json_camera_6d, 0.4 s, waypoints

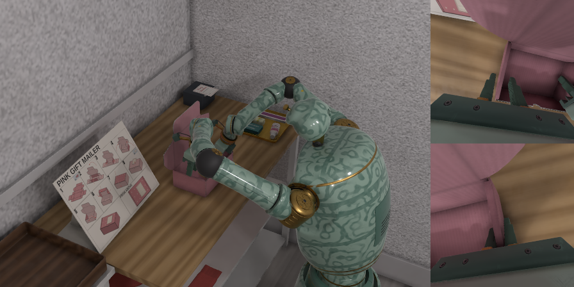R 1 57 2459, -38 62 69, 48 -50 72, 10. L -89 101 2242, -19 74 65, 49 -50 71, 28. Base. Camera 2276, 1 -82 -57
{"right": {"position": [0.001, 0.057, 2.459], "rotation": [-0.791, -0.602, 0.113, 0.484, -0.501, 0.718], "gripper": 0.010}, "left": {"position": [-0.089, 0.101, 2.242], "rotation": [-0.854, -0.449, 0.262, 0.485, -0.505, 0.714], "gripper": 0.028}, "base": [0.000, 0.000, 0.000]}

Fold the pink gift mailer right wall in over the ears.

{"right": {"position": [0.001, 0.070, 2.469], "rotation": [-0.791, -0.603, 0.108, 0.482, -0.503, 0.717], "gripper": 0.009}, "left": {"position": [-0.091, 0.101, 2.243], "rotation": [-0.855, -0.447, 0.264, 0.485, -0.504, 0.715], "gripper": 0.028}, "base": [0.000, 0.000, 0.000]}
